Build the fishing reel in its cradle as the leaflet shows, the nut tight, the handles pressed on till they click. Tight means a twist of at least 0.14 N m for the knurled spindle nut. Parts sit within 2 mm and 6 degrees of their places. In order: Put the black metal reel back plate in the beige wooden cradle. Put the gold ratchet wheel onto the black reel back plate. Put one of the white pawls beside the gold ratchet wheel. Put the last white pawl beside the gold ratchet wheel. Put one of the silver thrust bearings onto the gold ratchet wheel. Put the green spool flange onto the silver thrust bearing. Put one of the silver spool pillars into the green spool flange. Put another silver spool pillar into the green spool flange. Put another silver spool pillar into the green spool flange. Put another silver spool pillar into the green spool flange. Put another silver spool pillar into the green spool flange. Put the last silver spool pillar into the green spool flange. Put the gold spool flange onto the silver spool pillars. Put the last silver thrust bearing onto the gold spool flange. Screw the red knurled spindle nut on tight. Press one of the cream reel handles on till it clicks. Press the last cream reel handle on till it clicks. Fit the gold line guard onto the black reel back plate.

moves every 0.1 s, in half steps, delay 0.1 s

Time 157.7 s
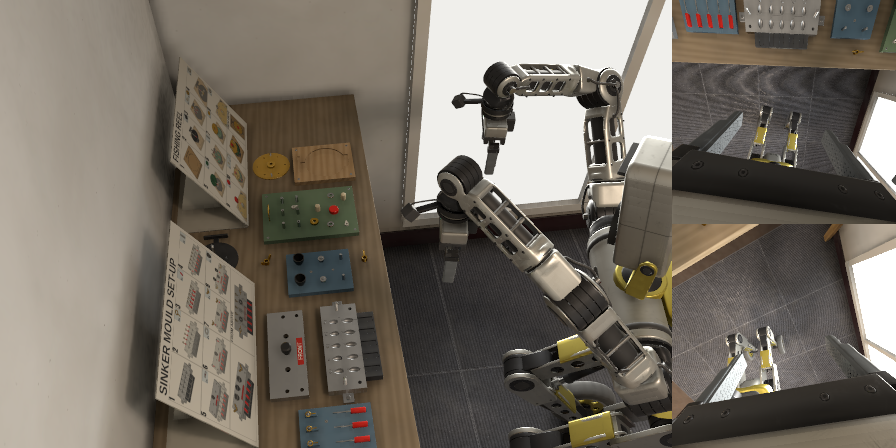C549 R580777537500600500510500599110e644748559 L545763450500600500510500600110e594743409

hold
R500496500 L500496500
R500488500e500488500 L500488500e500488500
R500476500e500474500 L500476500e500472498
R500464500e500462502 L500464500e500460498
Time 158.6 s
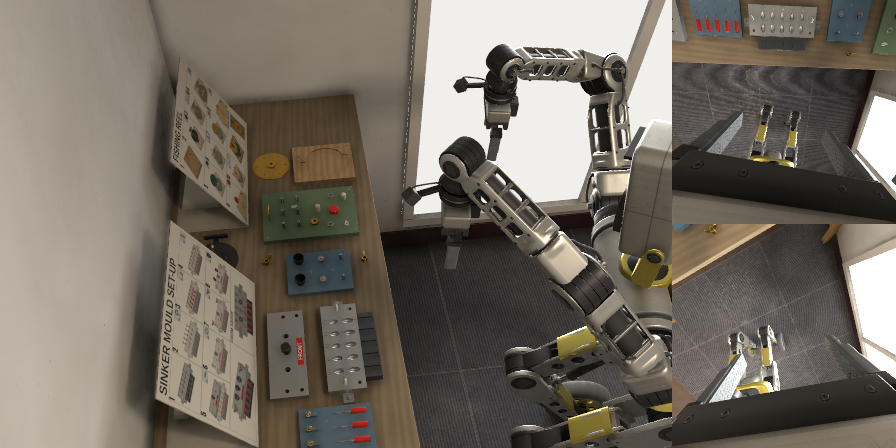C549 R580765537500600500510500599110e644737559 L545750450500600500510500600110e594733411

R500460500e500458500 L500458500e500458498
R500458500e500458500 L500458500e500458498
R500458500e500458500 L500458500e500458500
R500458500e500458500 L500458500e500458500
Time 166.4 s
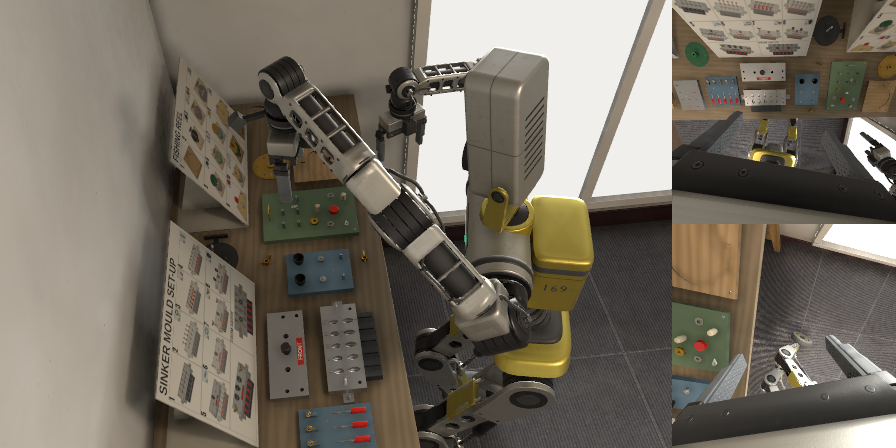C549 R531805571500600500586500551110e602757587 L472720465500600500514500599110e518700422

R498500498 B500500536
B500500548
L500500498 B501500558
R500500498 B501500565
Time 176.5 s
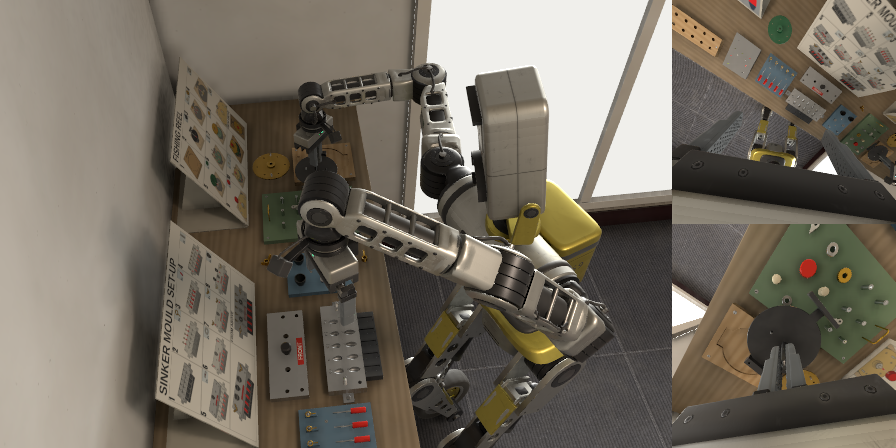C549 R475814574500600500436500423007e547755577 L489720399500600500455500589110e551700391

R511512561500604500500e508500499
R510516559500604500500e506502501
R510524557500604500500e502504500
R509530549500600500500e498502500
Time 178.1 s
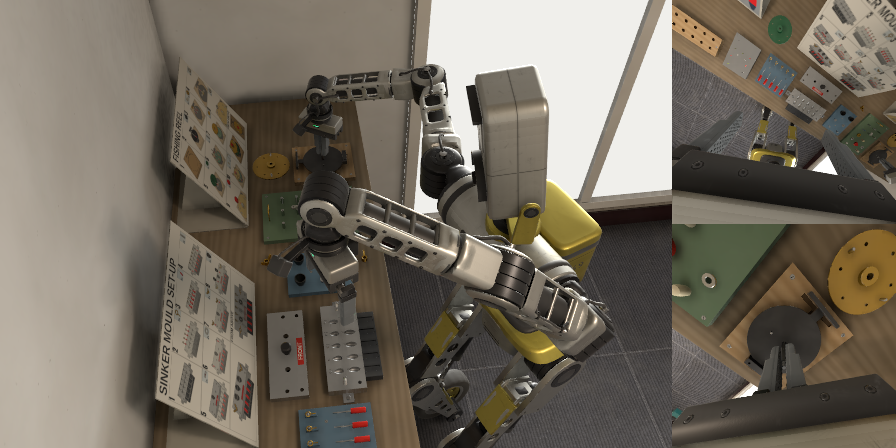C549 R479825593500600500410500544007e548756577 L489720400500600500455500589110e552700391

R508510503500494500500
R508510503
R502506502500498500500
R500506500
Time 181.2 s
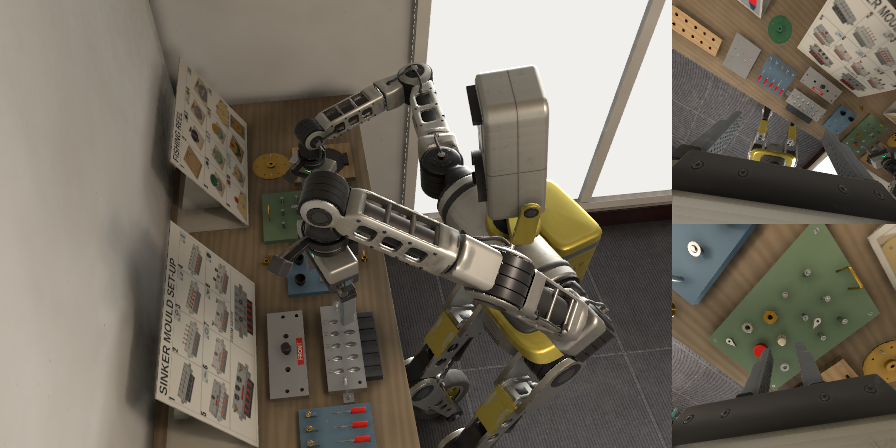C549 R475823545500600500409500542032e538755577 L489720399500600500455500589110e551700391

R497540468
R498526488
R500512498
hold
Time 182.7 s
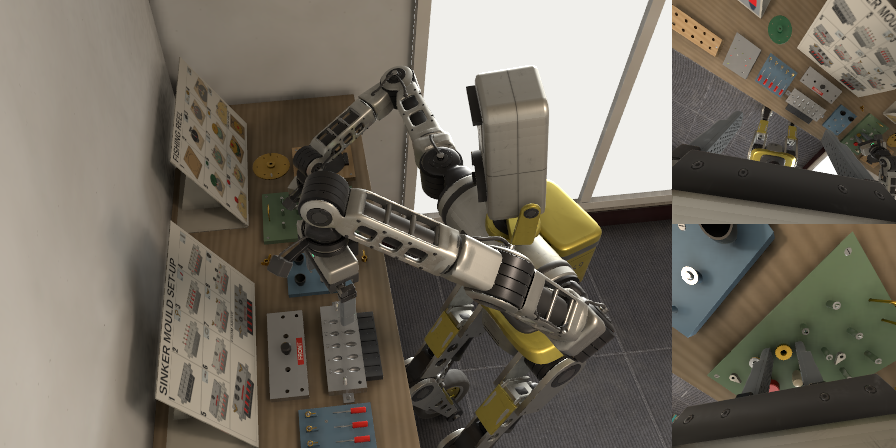C549 R473834537500600500409500542032e530756575 L489720399500600500455500589110e551700391

hold
R500500500500500500468
hold
hold
hold
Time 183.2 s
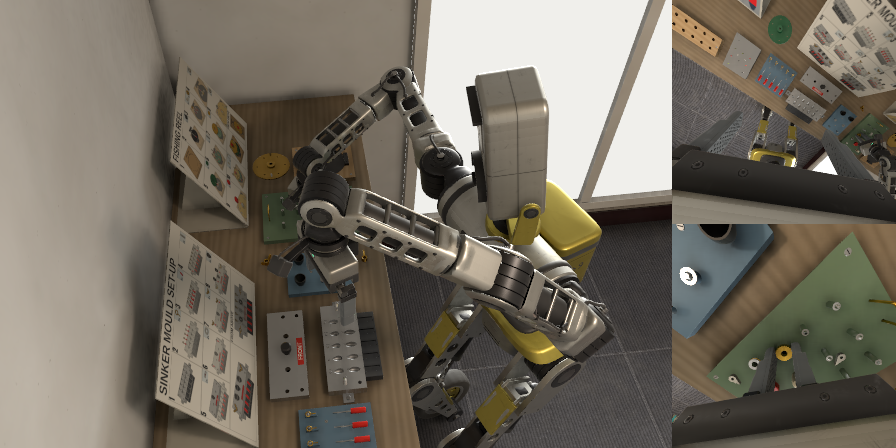C549 R473834537500600500409500542022e530756575 L489720399500600500455500589110e551700391

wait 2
R503482504
R502464514
R503448538
R507442564
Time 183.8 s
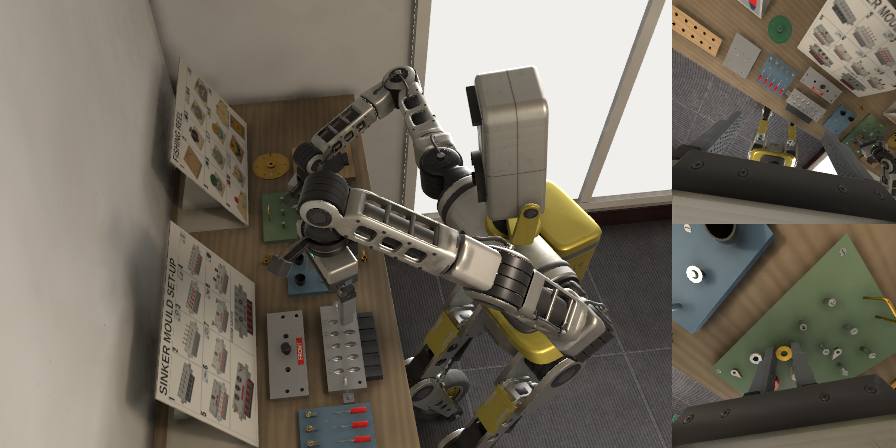C549 R474830538500600500409500542021e532756576 L489720399500600500455500589110e551700391

R508446586
R510456598e553498505
R511466604e543504502
R511472606e536502501
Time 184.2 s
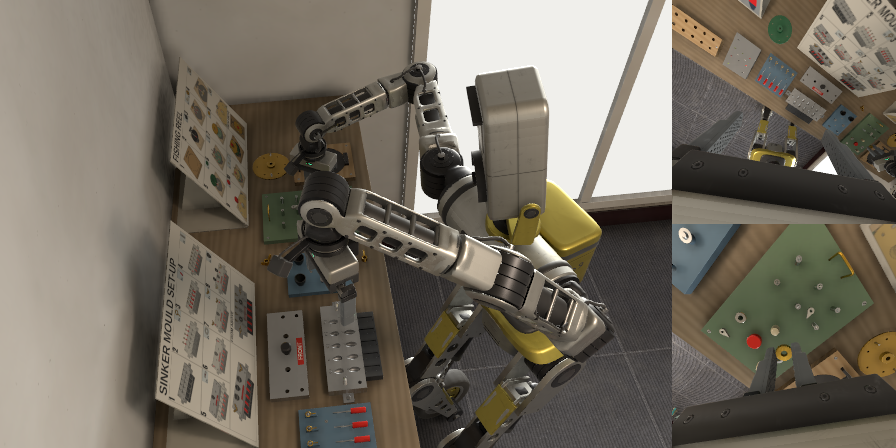C549 R475819555500600500409500542021e544754577 L489720399500600500455500589110e551701391

R511480607e528500500
R511486607
R511496604
R509504594
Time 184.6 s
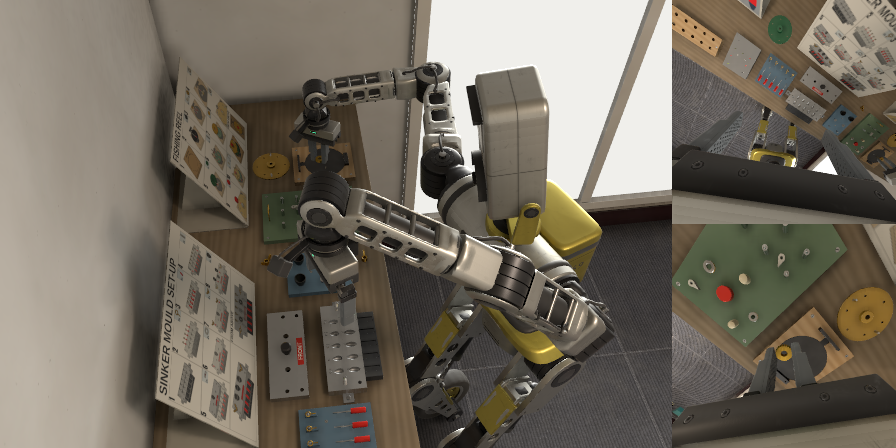C549 R478814578500600499409500542021e550754577 L489720399500600500455500589110e551700391

R507514566
R503520534
R500516512
hold
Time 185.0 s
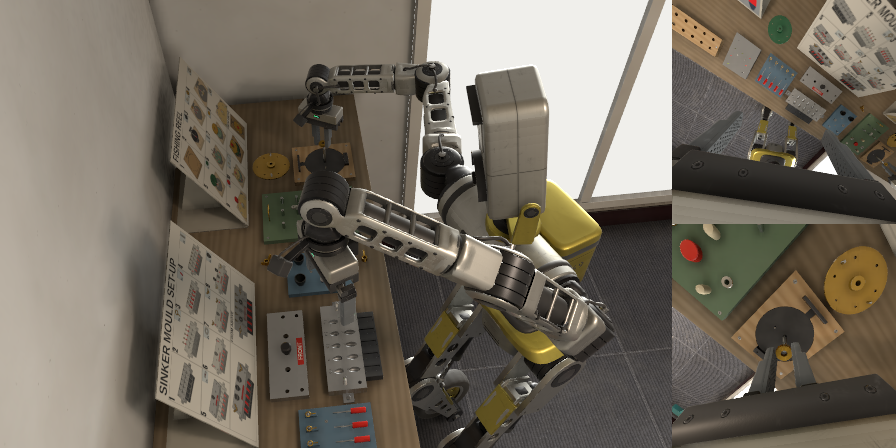C549 R479816592500600499409500542021e550754577 L489720400500600500455500589110e551700391

R500500500
hold
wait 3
R502506502
R505510503e504508499
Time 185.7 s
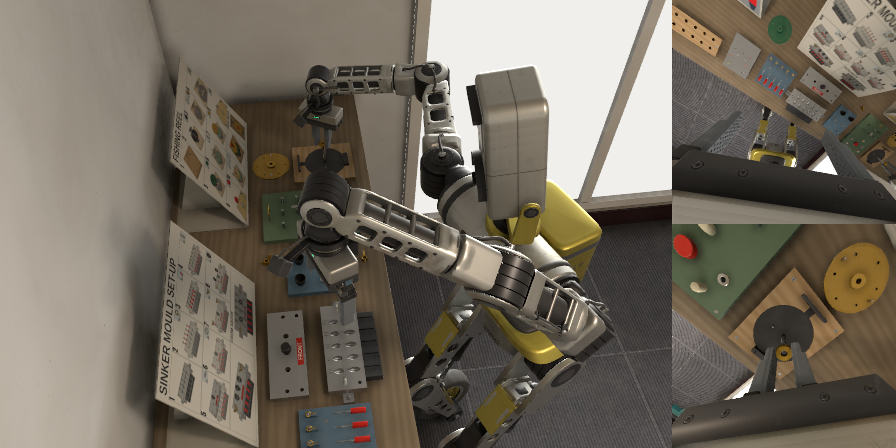C549 R479817593500600500409500542021e549754577 L489720399500600500455500589110e551700391

R505512503
R502512502
R500512500
R500512500
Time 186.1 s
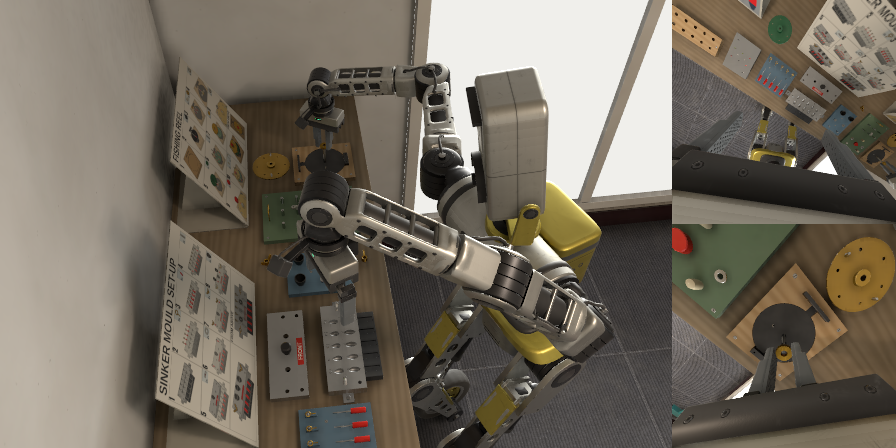C549 R480820594500600500409500542021e550755577 L489720400500600500455500589110e551701391

R500512500
R500510500
R500506500
hold
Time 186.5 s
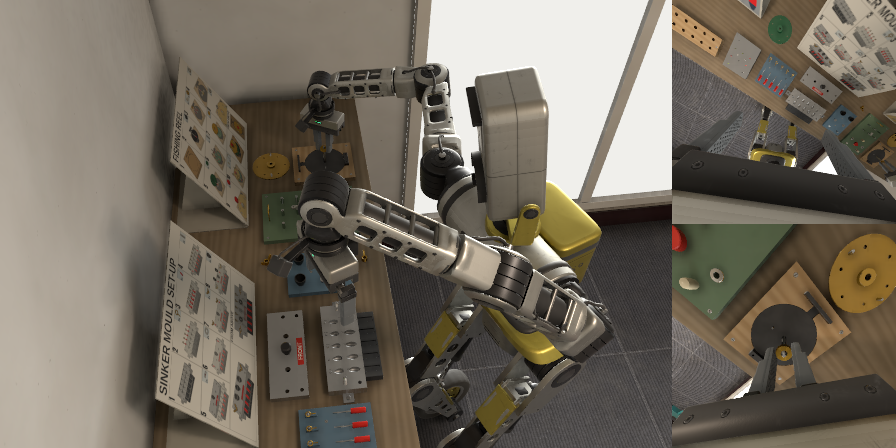C549 R480822594500600500409500542021e550756577 L489720399500600500455500589110e551701391

hold
R500512500
R500524500
R500534500
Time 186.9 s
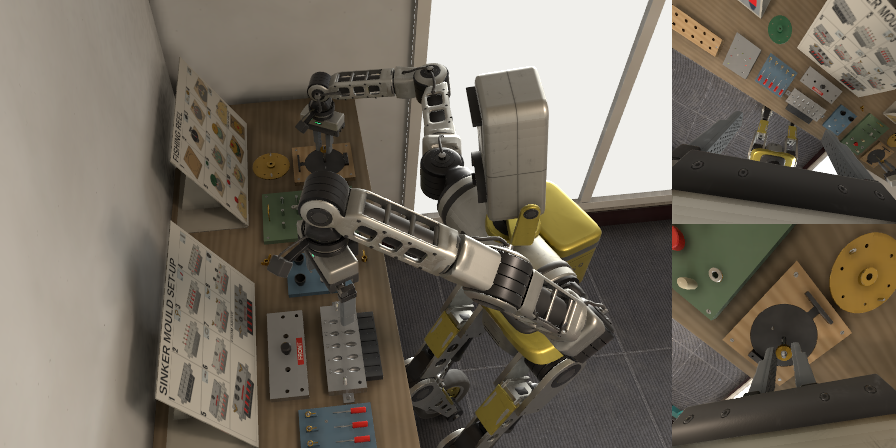C549 R480824594500600500409500542021e549756577 L489720399500600500455500589110e551701391

R500540500
R500536500
R500526500e496510503
R500518500e498512498
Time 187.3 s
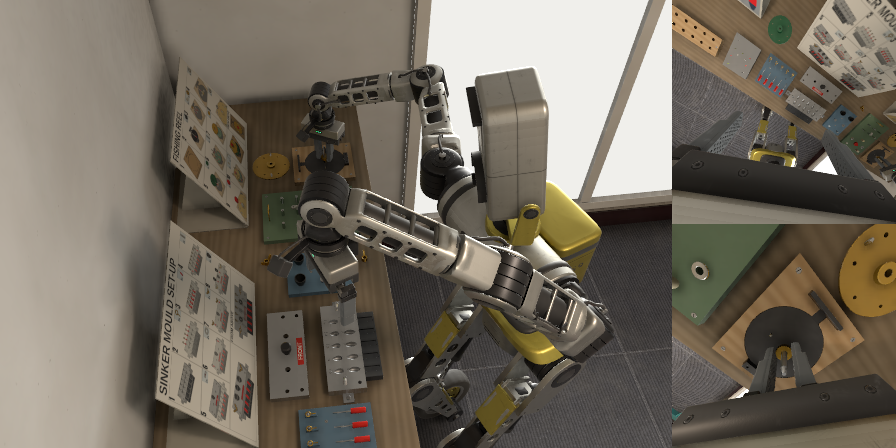C549 R480831594500600500409500542021e548757577 L489720399500600500455500589110e551701391

R500512500
hold
hold
R500500500
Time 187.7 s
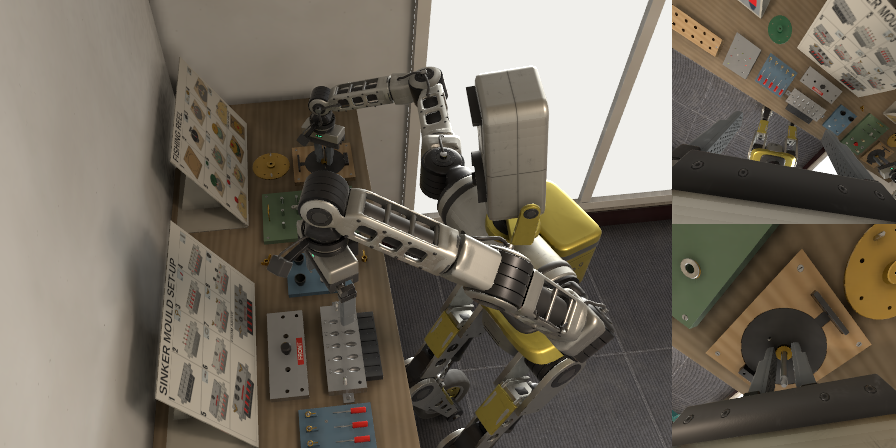C549 R480834594500600500409500542021e547758577 L489720399500600500455500589110e551701391

hold
R500500500500500500510
hold
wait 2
R500498500500498500500
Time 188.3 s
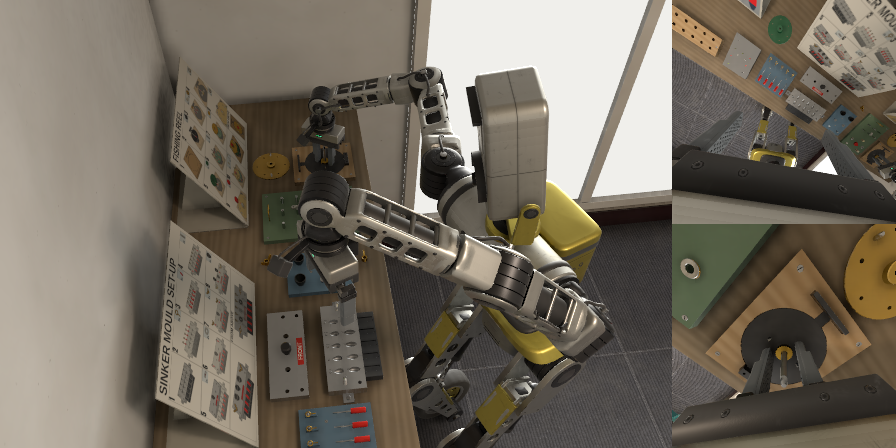C549 R480834594500600500409500542031e547758577 L489720399500600500455500589110e551701391

R502484498500484500500
R503468492500466500500
R508462471500434500500
R511466452500406500500e526494500
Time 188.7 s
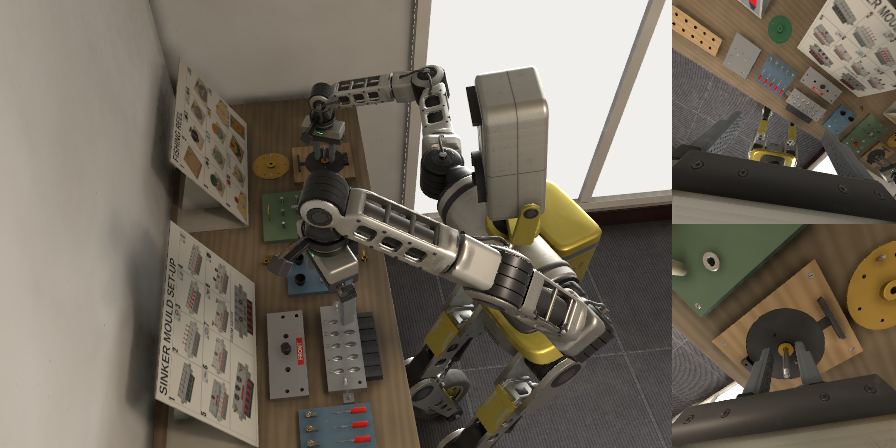C549 R480830592500600500403500524031e548757577 L489720399500600500455500589110e551701391

R516474439500392500500e530496498
R515482435500388500500e526498498
R517490433500388500500e520494497
R515494433500390500489e514492498
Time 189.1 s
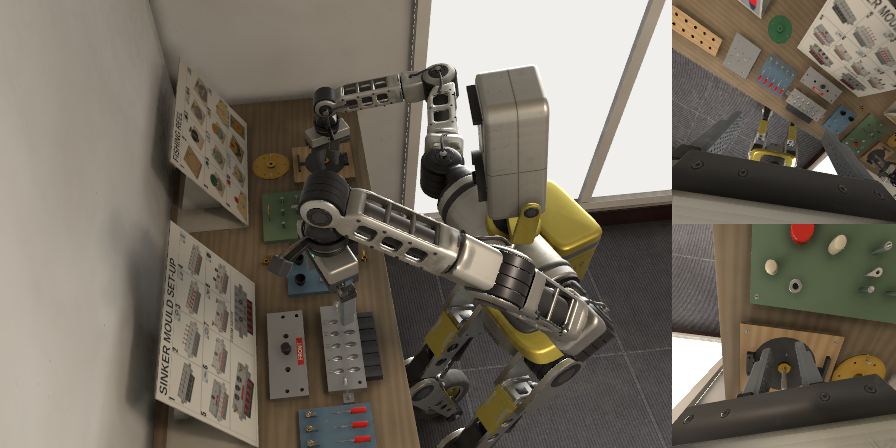C549 R484825579500600500416500446031e554756577 L489720399500600500455500589110e551700391

R517496433500390498500e512496498
R517498433500390498500e506498499
R516502431500390500500e506496499
R516504431498390500500e502496500
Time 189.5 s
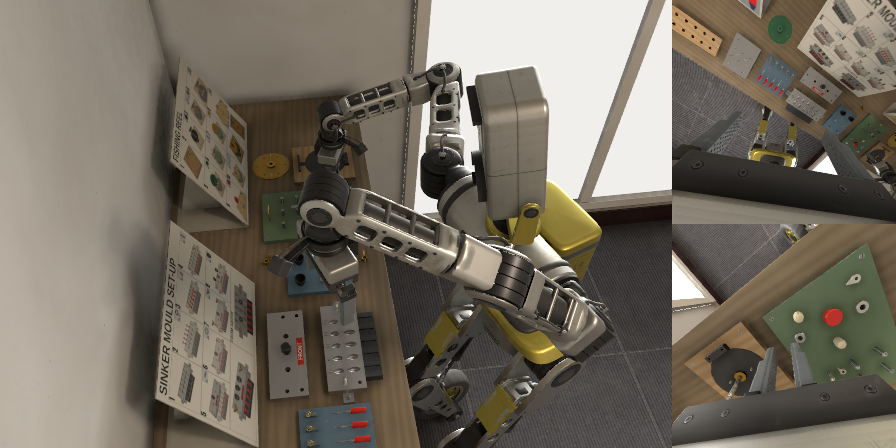C549 R487824564500600501483501401020e557755577 L489720399500600500455500589110e551700391

R517506433498390498500e496496501
R517506433500388500500e494498501
R517508433500388500500e488494502
R517510433500390500500e480494501
